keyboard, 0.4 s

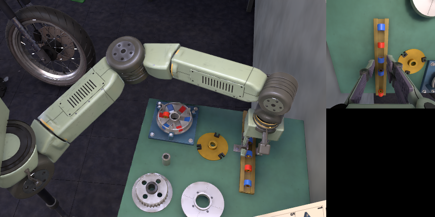R 237 775 413, -1 100 0, -98 -1 19, 30. Base. Camera 1694, -1 82 58, 100 1 0

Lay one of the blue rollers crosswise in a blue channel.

> f3
